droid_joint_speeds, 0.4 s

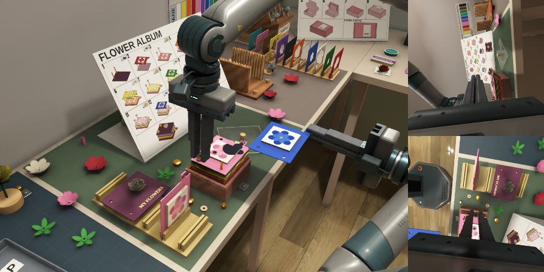R joints 103 11 -113 91 -77 70 -16, 602 8 123, -1 0 -100, 100 2 -1, 15. L joints 27 -8 -96 113 -66 -105 -25, 421 -178 149, 100 -8 0, 0 0 -100, 1. Torso joints 697. Base. Camera 258 531 631, 44 -68 -59, -83 -56 2

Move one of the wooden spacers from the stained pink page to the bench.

[-0.27, -0.08, -0.13, -0.13, -0.22, -0.17, 0.03, 0.91, 0.00, 0.00, 0.00, 0.00, 0.00, 0.00, 0.00, 0.98, 0.000, 0.000, 0.000, 0.000]
